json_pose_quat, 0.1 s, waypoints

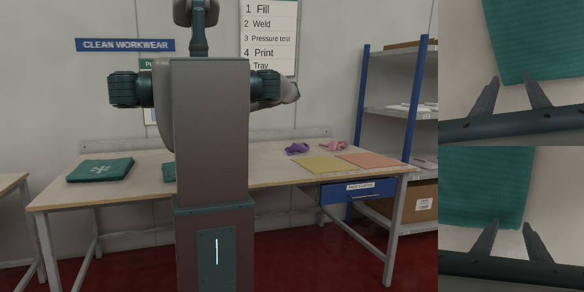R 407 -173 869, 0 0 -100, -1 -100 0, 52. L 632 -169 869, 0 0 -100, 2 100 0, 52. Base. Camera -855 128 1285, 95 -20 -24, -21 -98 -2
{"right": {"position": [0.407, -0.173, 0.869], "rotation": [0.000, -1.000, 0.007, 0.001], "gripper": 0.052}, "left": {"position": [0.632, -0.169, 0.869], "rotation": [0.001, -0.009, -1.000, 0.002], "gripper": 0.052}, "base": [0.000, 0.000, 0.000]}

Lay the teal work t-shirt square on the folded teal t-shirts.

{"right": {"position": [0.409, -0.180, 0.830], "rotation": [0.000, -1.000, 0.007, 0.002]}, "left": {"position": [0.632, -0.173, 0.829], "rotation": [0.000, -0.009, -1.000, 0.002]}, "base": [0.000, 0.001, 0.000]}
